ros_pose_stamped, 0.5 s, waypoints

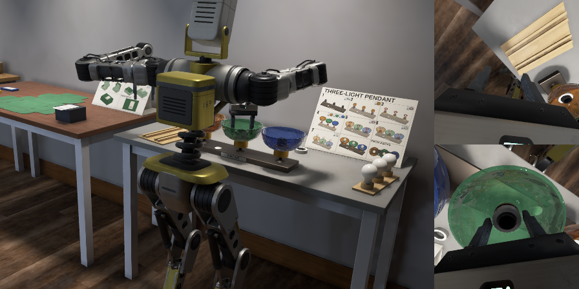R 332 2 111, 0 0 -100, -65 76 0, 66. L 250 469 197, 0 0 -100, 60 -80 0, 66. Base. Camera -1179 -831 599, 81 51 -30, 54 -84 5
right_pose: {position: {x: 0.3319, y: 0.0018, z: 0.1113}, orientation: {x: 0.346, y: -0.938, z: 0.000, w: 0.001}}
right_gripper: {position: 0.0658}
left_pose: {position: {x: 0.2500, y: 0.4692, z: 0.1972}, orientation: {x: 0.949, y: 0.315, z: -0.002, w: 0.000}}
left_gripper: {position: 0.0659}
base: {forward: 0.0000, left: 0.0000, turn_left: 0.000}

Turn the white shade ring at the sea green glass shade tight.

right_pose: {position: {x: 0.3318, y: 0.0019, z: 0.1114}, orientation: {x: 0.799, y: -0.601, z: 0.001, w: 0.001}}
left_pose: {position: {x: 0.2500, y: 0.4692, z: 0.1971}, orientation: {x: 0.949, y: 0.315, z: -0.002, w: 0.000}}
